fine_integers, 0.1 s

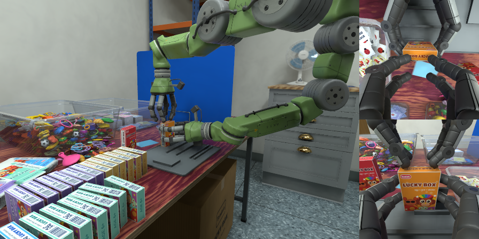R 555 -37 58, 99 1 -15, 1 -100 1, 59, tips 18 -37 146, 18 38 146, -18 37 146, -18 -37 146. L 582 -38 109, -2 0 -100, -1 100 0, 27, tips 18 22 147, 18 -21 147, -18 -21 147, -18 21 147. Base. Camera 98 622 269, 52 -83 -20, -85 -53 1
55544,-3667,5818,23806,272,20464,5851,1816,-3675,14618,1842,3777,14641,-1842,3742,14617,-1842,-3711,14638,58200,-3799,10871,159,-31200,14,2719,1841,2179,14658,1842,-2140,14652,-1842,-2137,14678,-1842,2148,14655,0,0,0

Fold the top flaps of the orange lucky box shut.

55545,-3665,5832,23805,280,20461,4402,1816,-3310,14562,1842,3344,14627,-1842,3325,14637,-1842,-3272,14619,58171,-3811,11291,156,-31211,5,2778,1841,2176,14660,1842,-2187,14678,-1842,-2186,14700,-1842,2169,14709,-11,-4,1
